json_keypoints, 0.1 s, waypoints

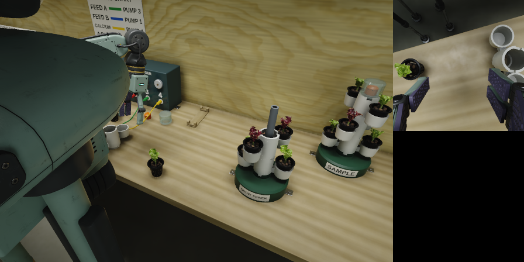R 566 96 172, -27 7 -96, 42 91 -5, 82. Base. Camera -35 -355 606, 77 28 -57, 33 -94 -1
{"arm": {"points": [598.9, 87.4, 286.9, 545.1, 49.6, 174.4, 587.7, 141.9, 169.0]}, "base": [0.0, 0.0, 0.000]}

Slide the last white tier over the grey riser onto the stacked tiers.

{"arm": {"points": [602.8, 162.4, 263.4, 552.2, 120.3, 150.9, 578.1, 218.7, 148.5]}, "base": [-0.5, -0.3, 0.000]}
